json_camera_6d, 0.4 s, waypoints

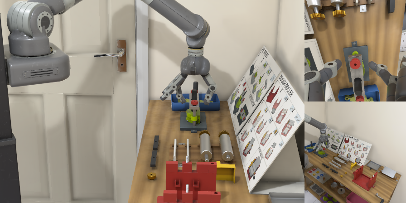R 165 -10 1973, 1 95 32, -97 -7 22, 69, tips 0 -47 175, 30 120 162, 0 45 178, -30 124 158. Base. Camera 1551, 0 -95 -32
{"arm": {"position": [0.165, -0.010, 1.973], "rotation": [-0.229, 0.312, -0.922, -0.973, -0.068, 0.219], "gripper": 0.069, "thumb": [0.000, -0.047, 0.175], "index": [0.030, 0.120, 0.162], "middle": [0.000, 0.045, 0.178], "ring": [-0.030, 0.124, 0.158]}, "base": [0.000, 0.000, 0.000]}

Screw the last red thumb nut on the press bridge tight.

{"arm": {"position": [0.165, -0.014, 1.971], "rotation": [-0.229, 0.312, -0.922, -0.973, -0.067, 0.219], "gripper": 0.070, "thumb": [0.000, -0.048, 0.175], "index": [0.030, 0.124, 0.158], "middle": [0.000, 0.045, 0.178], "ring": [-0.030, 0.124, 0.158]}, "base": [0.000, 0.000, 0.000]}
